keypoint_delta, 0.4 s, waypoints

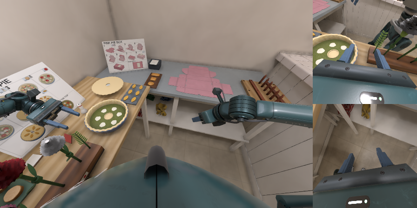R 217 413 309, -17 86 47, 94 0 35, 66. L -373 380 270, 91 38 -18, -19 0 -98, 60. Base. Head 0 46. Camera 533, 0 72 70, 100 0 0

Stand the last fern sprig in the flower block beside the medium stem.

R500500500 L490471527499499494501499507 B500500500
